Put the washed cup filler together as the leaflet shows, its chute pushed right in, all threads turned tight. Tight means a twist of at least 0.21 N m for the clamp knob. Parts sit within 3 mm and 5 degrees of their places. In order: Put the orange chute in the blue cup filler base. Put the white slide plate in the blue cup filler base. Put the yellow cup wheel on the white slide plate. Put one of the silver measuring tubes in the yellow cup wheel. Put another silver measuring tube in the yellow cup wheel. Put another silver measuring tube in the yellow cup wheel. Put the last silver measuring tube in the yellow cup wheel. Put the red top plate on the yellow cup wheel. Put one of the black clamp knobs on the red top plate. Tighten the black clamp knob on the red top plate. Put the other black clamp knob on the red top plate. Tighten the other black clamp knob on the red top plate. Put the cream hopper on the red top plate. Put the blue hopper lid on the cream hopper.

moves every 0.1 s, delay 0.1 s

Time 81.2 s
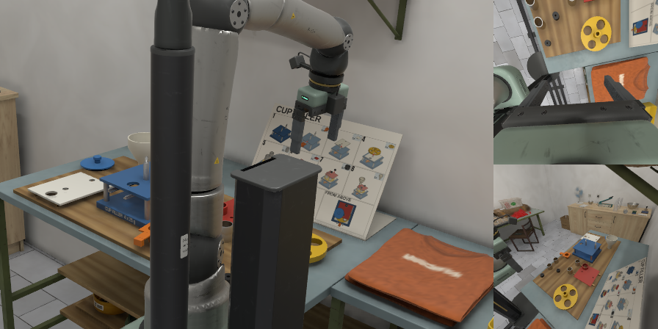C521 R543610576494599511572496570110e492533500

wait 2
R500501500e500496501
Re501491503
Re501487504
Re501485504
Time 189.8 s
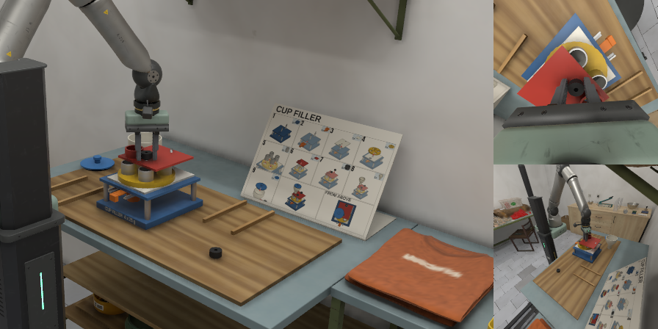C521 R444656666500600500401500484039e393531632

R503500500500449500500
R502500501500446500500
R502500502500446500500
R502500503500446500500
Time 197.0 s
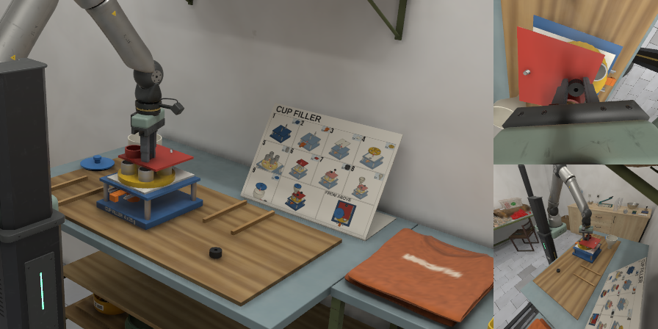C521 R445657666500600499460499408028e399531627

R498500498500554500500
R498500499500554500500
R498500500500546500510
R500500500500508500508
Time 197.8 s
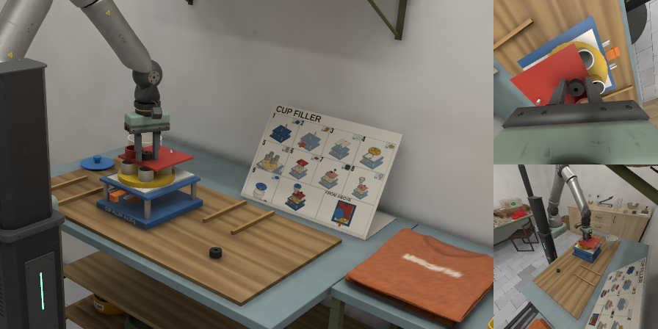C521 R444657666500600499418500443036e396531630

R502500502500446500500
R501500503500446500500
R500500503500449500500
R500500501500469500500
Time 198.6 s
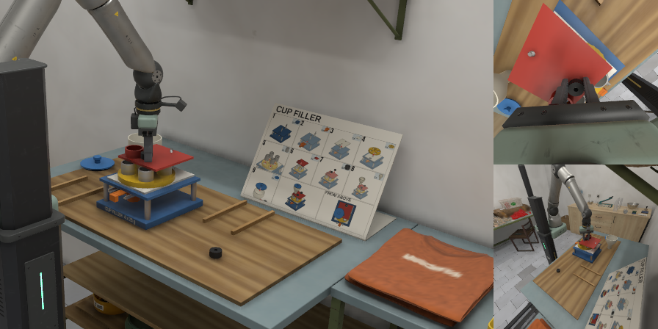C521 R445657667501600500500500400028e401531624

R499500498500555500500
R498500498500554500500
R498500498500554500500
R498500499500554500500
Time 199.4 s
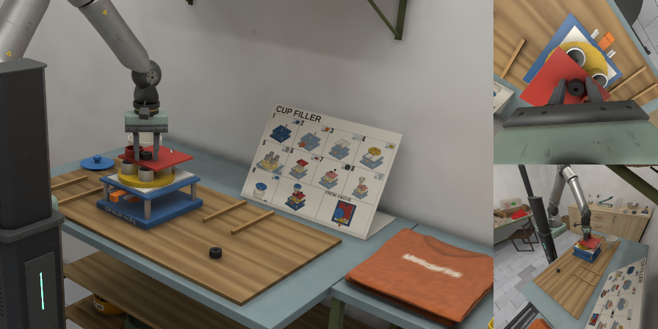C521 R443657666500600499402500478036e393531632

R502500502500446500500
R502500503500446500500
R501500502500445500500
R501500502500446500500
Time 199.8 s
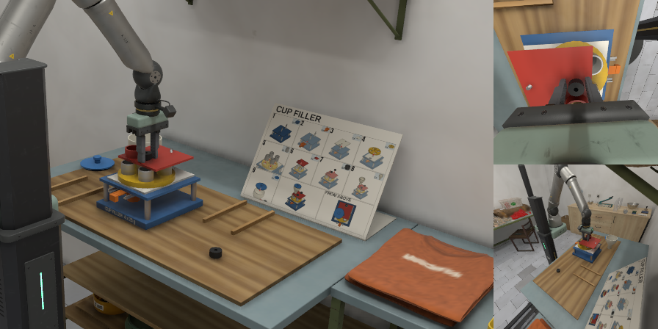C521 R445657666500600499448500415036e398531627

R501500503500450500500
R500500502500469500500
R500500500500494500464
R500500498500522500500
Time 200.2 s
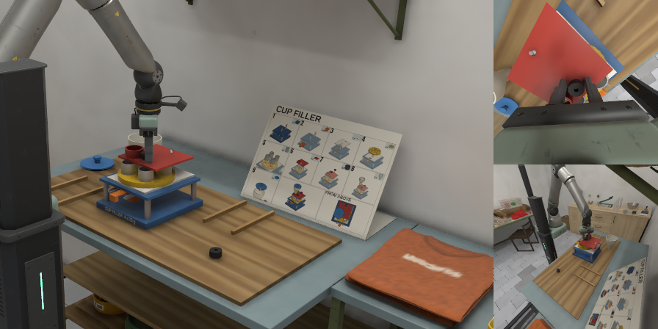C521 R445657667501600500514499401036e402532624

R500500498500544500500
R499500498500553500500
R499500498500554500500
R498500498500554500500
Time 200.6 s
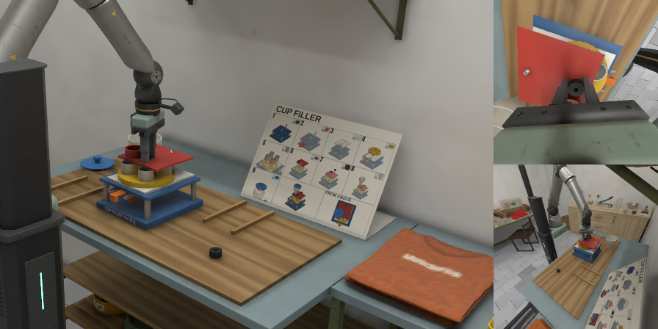C521 R445657666500600499460499408028e399531627

R498500498500555500500
R498500499500554500500
R498500499500546500510
R500500500500508500507
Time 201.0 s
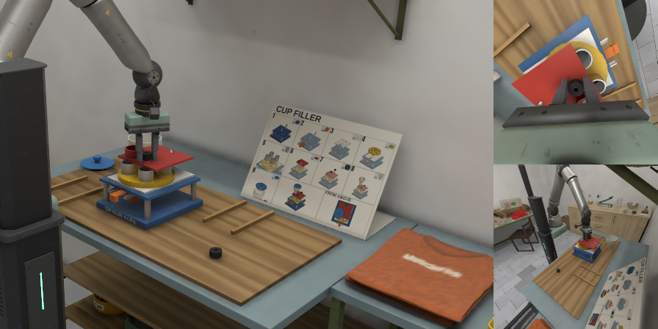C521 R444657666500600499405499468028e394531632

R502500500500467500500
R503500500500449500500
R502500502500445500500
R501500503500445500500
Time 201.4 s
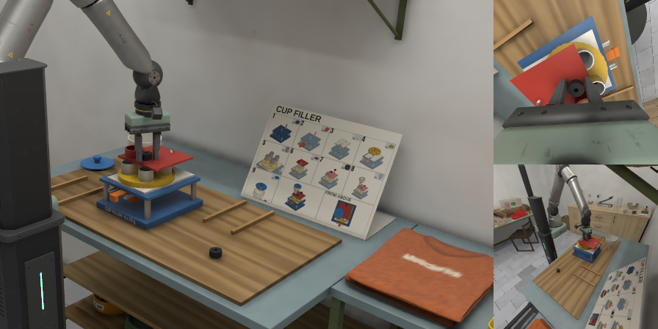C521 R444657666500600499418499443035e396531630

R501500502500446500500
R501500502501446500500
R501500503501450500500
R500500502500469500500
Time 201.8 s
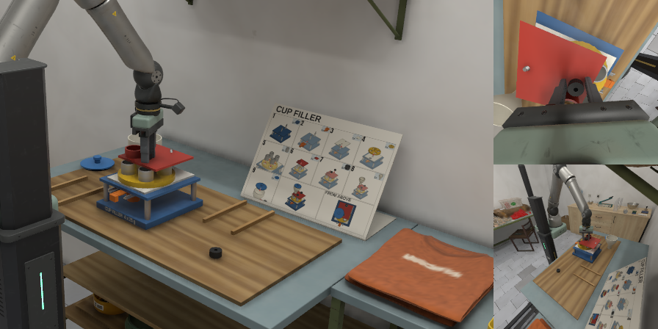C521 R445657667500600500488500401035e400531625

R500500500500494500464
R500500498500522500500
R500500498500544500500
R499500497500553500500
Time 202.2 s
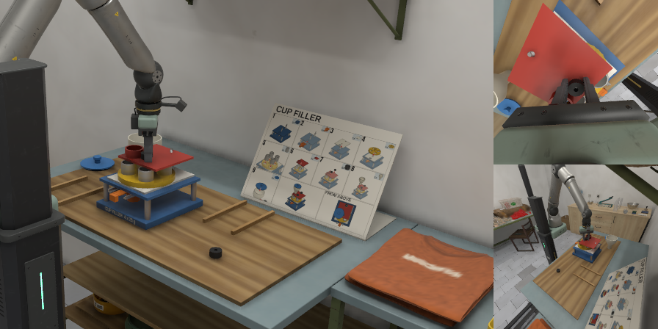C521 R445657667500600500500500400029e401532624

R499500498500555500500
R498500498500555500500
R498500498500554500500e491500509
R498500499500554500500
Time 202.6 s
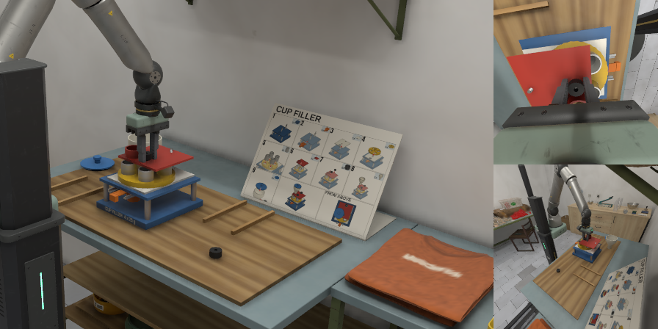C521 R444657666500600500426500433029e396531629

R498500499500550500500
R499500500500531500500
hold
R500500500
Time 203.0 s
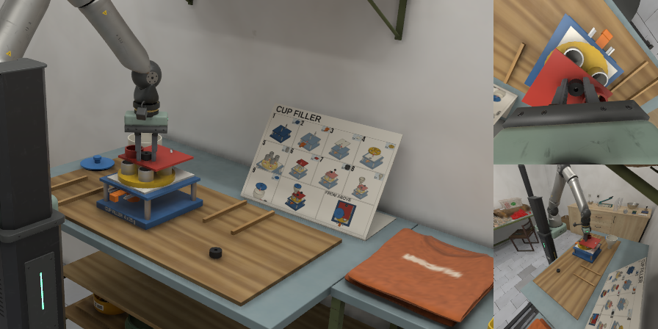C521 R443657666500600500400500494029e393531633

R500500500500500500500
R500500500500496500510
R501500500500477500507
R502500500500456500500
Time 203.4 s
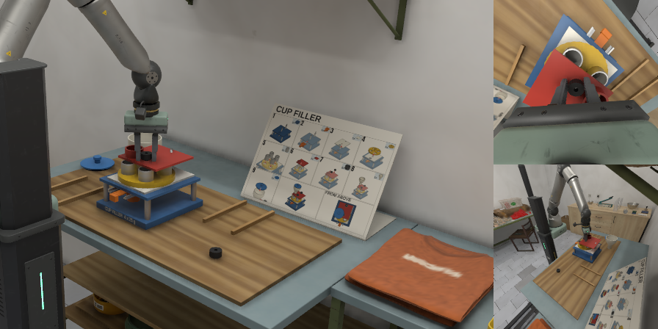C521 R443657666500600500400500493039e393531632

R503500501500447500500
R502500502500446500500
R501500502500446500500
R501500502500446500500
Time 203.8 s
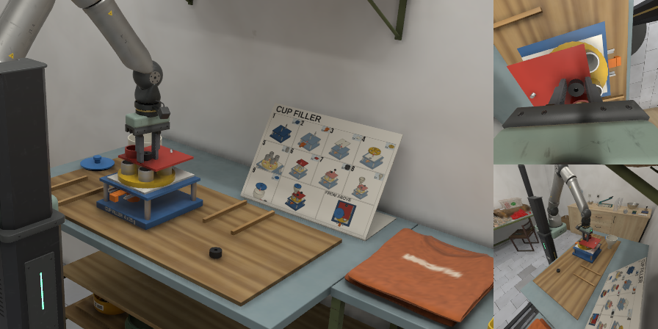C521 R444657666500600500432500427036e397531628

R501500503500446500500
R501500503500450500500
R500500501500470500500
R500500500500494500464
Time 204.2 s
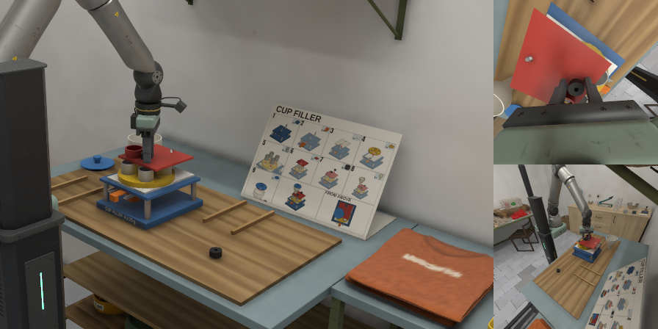C521 R445657667501600499506499400036e402532624

R500500499500522500500
R500500498500544500500
R499500498500552500500
R499500498500554500500
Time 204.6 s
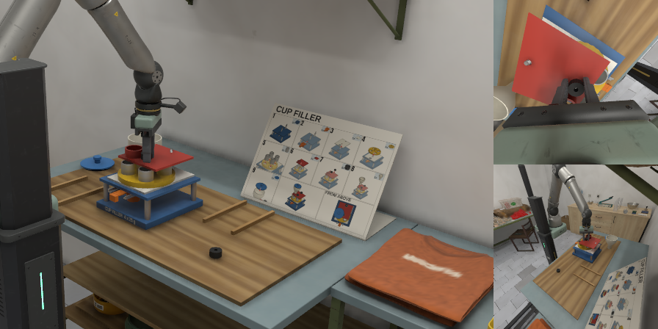C521 R445657667500600499480499402028e401531625

R498500498500554500500
R498500498500553500500
R498500499500553500500
R498499499500550500500
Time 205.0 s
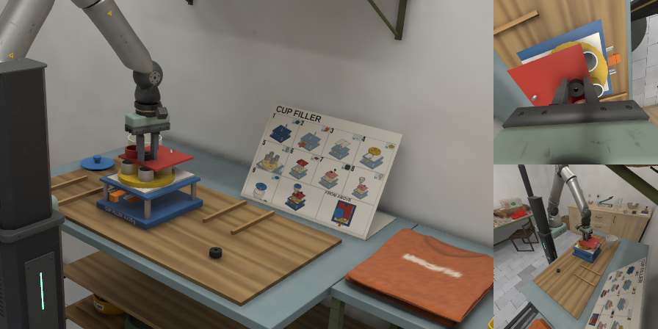C521 R444657666500600499415499448028e396531630

R499499500500532500500
hold
hold
hold
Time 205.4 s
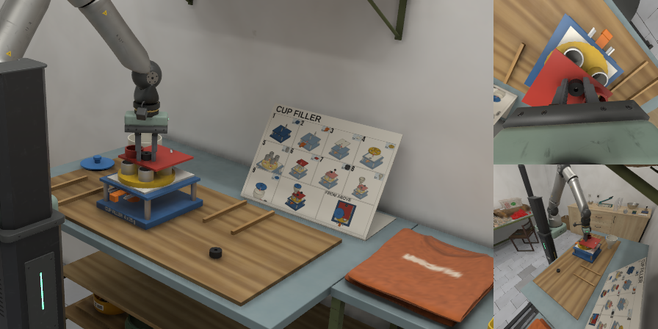C521 R443657666500600500400500492028e393531633

R500499500500502500510
R500499500500502500508
hold
hold
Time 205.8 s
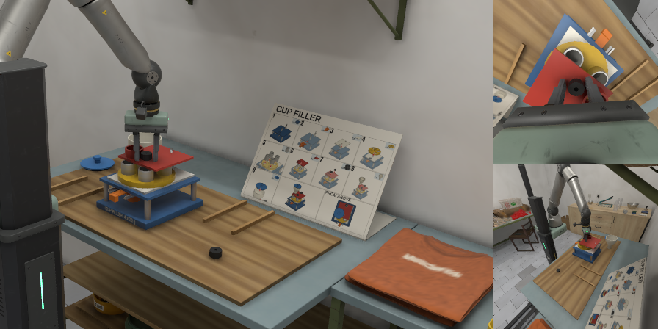C521 R443657666500600500400500493036e393531633

R500495500
R500485500
R502481497500499500500
R506484492500498500500
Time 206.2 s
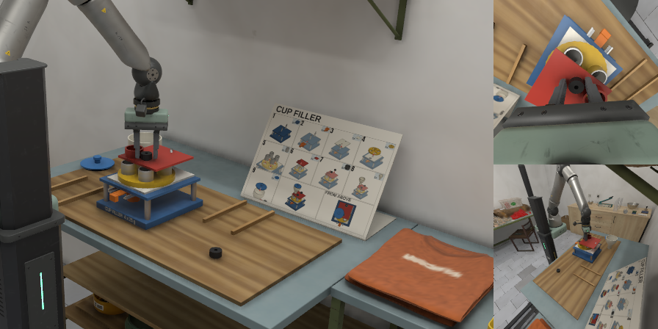C521 R444654666500600500400500494036e391530631

R513492485500496500500
R520500476500493500500
R525506468500491500514
R529509464500490500500
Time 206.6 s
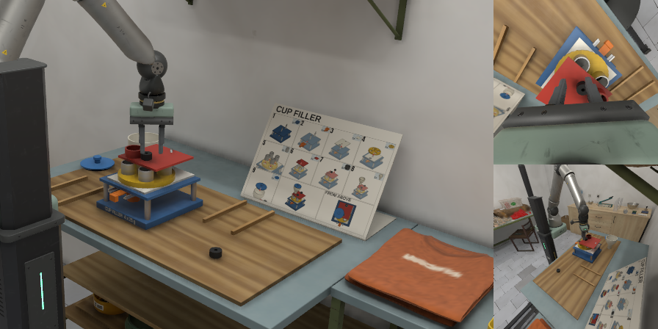C521 R449650659500600500401500487036e393529627

R531510462500489500500
R531512461500489500500
R530514461500489500500
R530516462500489499500
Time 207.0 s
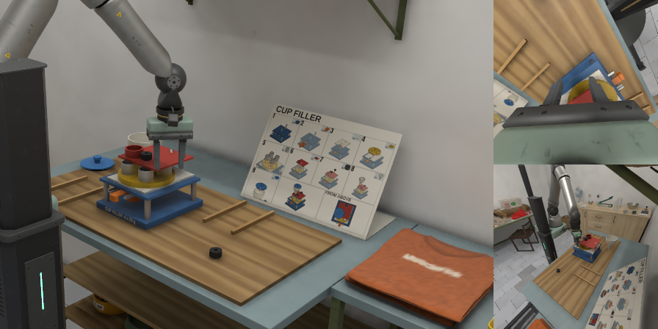C521 R463655642499600500404499471050e403531622

R530518463500489499500
R530520463500489500500
R529522464500489500500
R528523464500489500500
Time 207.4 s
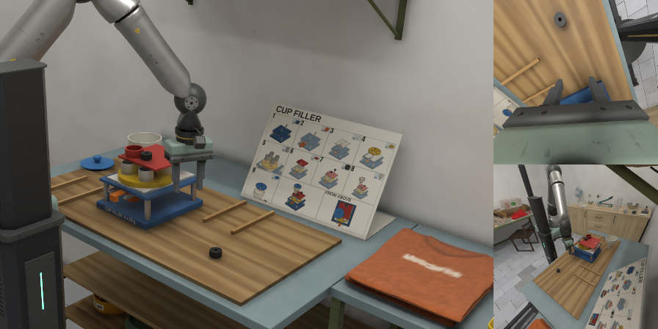C521 R476663626500600500411500455050e416537616

R527524465500489499500
R527525466500490499500
R523523472500491500500
R518519478500493500500
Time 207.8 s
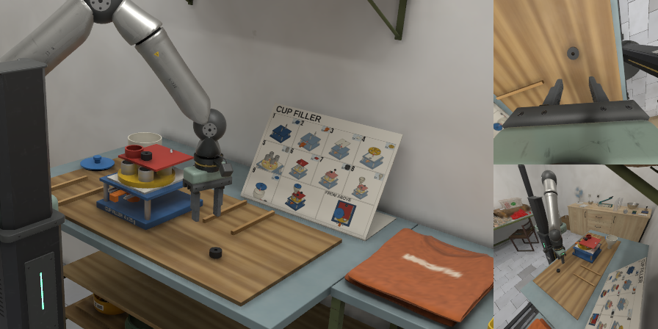C521 R489673610500600500420500441050e429547607

R511516486500496499500
R505516494500498499500
R501512499
R501505499
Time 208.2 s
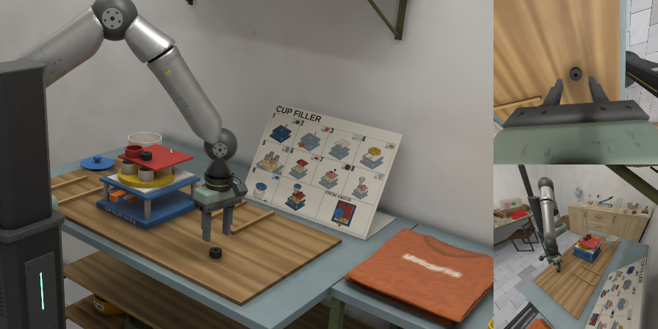C521 R494681603500600500424500435050e436554603

R500501499
hold
hold
R499508501
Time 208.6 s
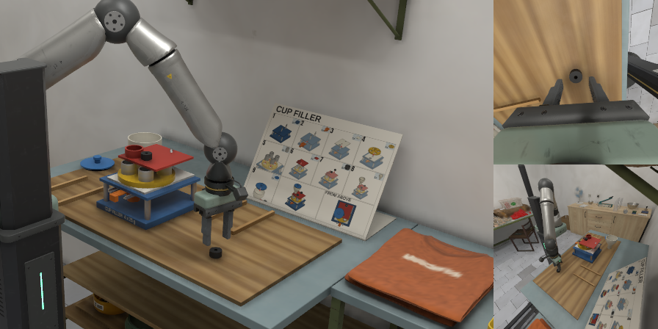C521 R494683603500600500424500435050e436555603

R499516501
R500519500
R500518500
R499514500
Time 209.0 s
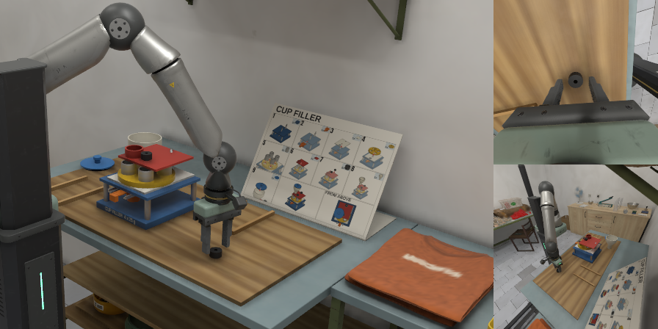C521 R494690603500600500424500435050e439558603

R499510500
R500505500
hold
hold
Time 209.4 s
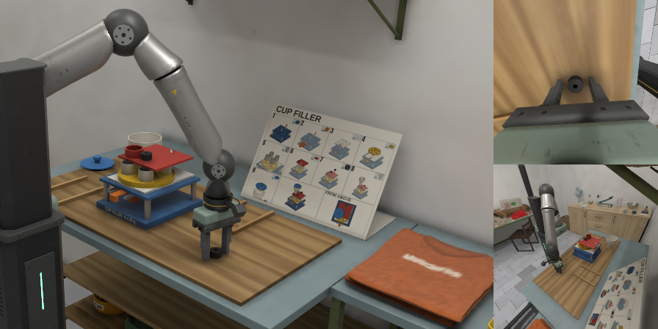C521 R494693603500600500424500435050e441561603

hold
R500500500500500500460
R500500500500500500460
R500500500500500500460
R499501500500500500490
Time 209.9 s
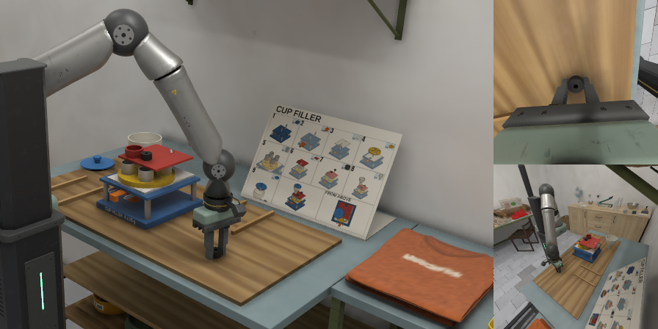C521 R494693603500600500424500435029e441561603

R499494500500500500490
R499483501500500500490
R499476504500498500500
R496476510500494500500
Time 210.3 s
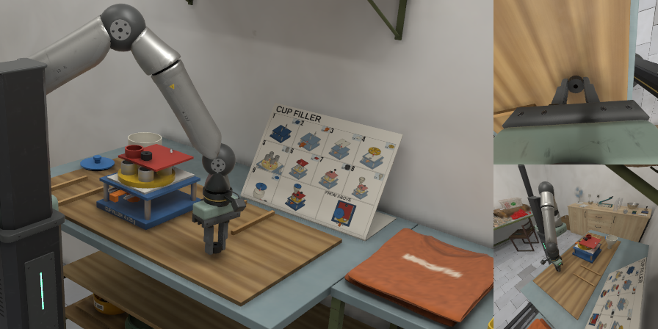C521 R494688604500600500425500434028e439559603

R493475519500489500500
R489471526500485501500
R487468532500482501500
R485468535500480500500
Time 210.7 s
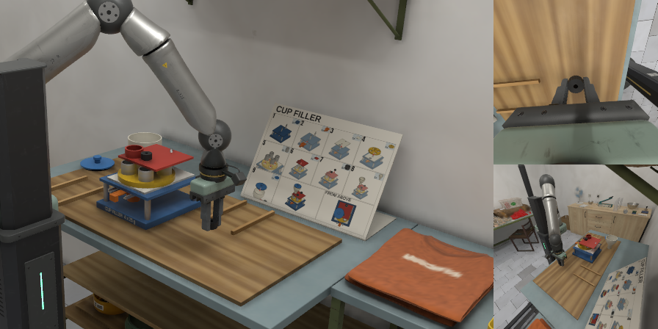C521 R490676613500600500438500421028e432550605

R485468536500480500500
R484470537500480500500
R484472539500479500500
R483475541500479500500
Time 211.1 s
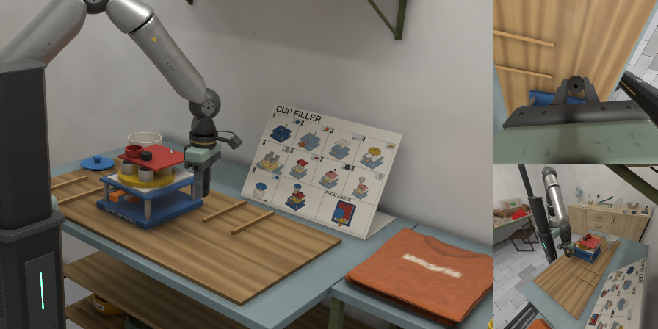C521 R483662629501600500466500406028e422541609

R482479542500480501500
R482483543500479501500
R482487545500479500500
R481491546500480500500
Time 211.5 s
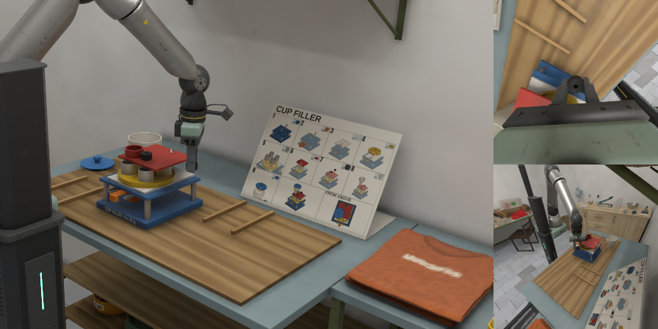C521 R474653648500600500498500400028e415536613

R481494547500480500500
R480495547500480500500
R481496546501481500500
R482496544501481500500
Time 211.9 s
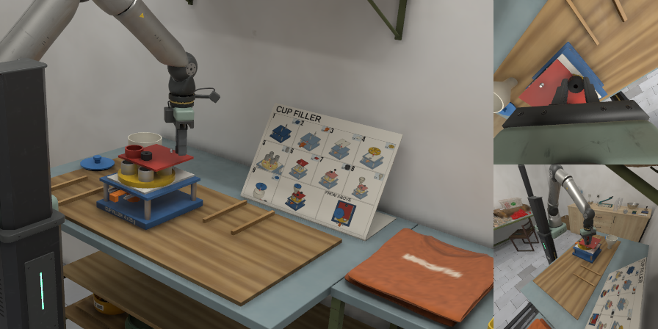C521 R465650669500600500529499404028e412537620

R484497537500484500500
R488498528500488500500
R492501518501493500500
R496507509501496500500
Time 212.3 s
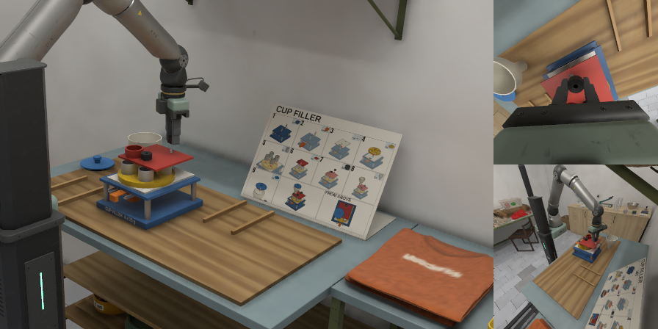C521 R459649684500600500549500413028e412539626

R499507503
R500504501
hold
hold
